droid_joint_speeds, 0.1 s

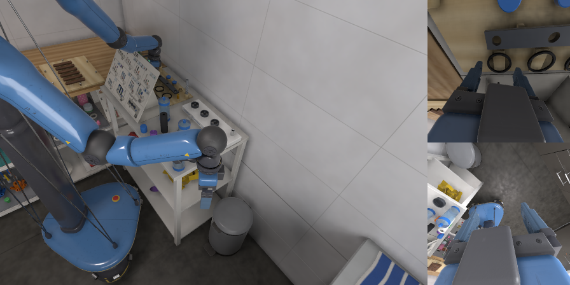R joints 9 30 85 0 -115 -9, 591 -300 270, 0 0 -100, 0 -100 0, 94. L joints 62 31 42 -6 -81 -38, 287 655 52, -16 -6 -99, 38 -93 0, 70. Torso joints 845. Base. Camera 534 -723 931, 10 69 -72, 99 -4 11

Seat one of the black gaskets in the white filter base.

[0.00, 0.00, 0.00, 0.00, 0.00, 0.00, 0.00, 0.00, 0.07, -0.21, 0.00, 0.14, 0.02, 0.26, 0.000, 0.000, 0.000, 0.00]
